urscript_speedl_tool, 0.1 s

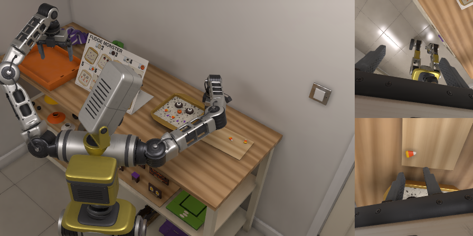R 222 1395 1532, 0 100 0, -29 0 -96, 38. L -471 1023 1456, 0 100 0, 100 0 -7, 110. Base. Camera 1477, 3 68 73, 100 -4 0

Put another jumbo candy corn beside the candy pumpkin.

speedl(in_tool([0.059, -0.006, 0.066, -0.01, -0.02, 0.09]), a=5) # right
rq_move(162) # right
speedl(in_tool([0.000, 0.000, 0.000, 0.00, 0.00, 0.00]), a=5) # left
rq_move(0) # left
set_base([0.000, 0.000, 0.00])
